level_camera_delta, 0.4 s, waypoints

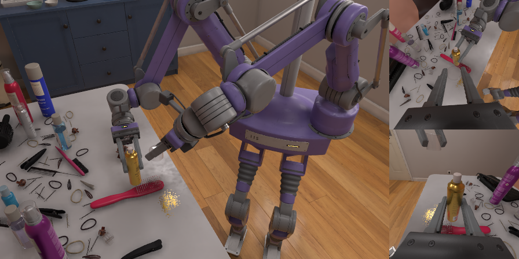R -179 630 627, 29 34 -89, -95 0 -31, 33. L -100 519 571, -57 75 33, 50 0 87, 33. Camera 767, 0 62 79, 100 0 0

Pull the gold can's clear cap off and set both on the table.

R490500512500500500490 L570550450500499499495
